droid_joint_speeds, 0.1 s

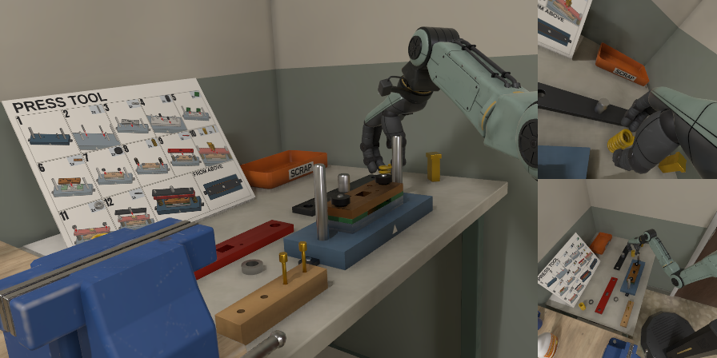R joints -10 15 101 7 -79 -11, 644 142 61, 0 0 -100, 93 37 0, 45, tips 20 24 149, 30 88 150, 8 88 150, -13 48 80. Torso joints 688. Base. Camera -358 383 306, 97 0 -24, -2 -100 -8

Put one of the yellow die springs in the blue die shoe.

[0.00, 0.00, -0.02, 0.00, 0.03, 0.00, 0.62, 0.000, 0.000, 0.000, 0.000, 0.000, 0.000, 0.000, 0.000, 0.000, 0.000, 0.000, 0.000, 0.000, 0.000, 0.000, 0.00]
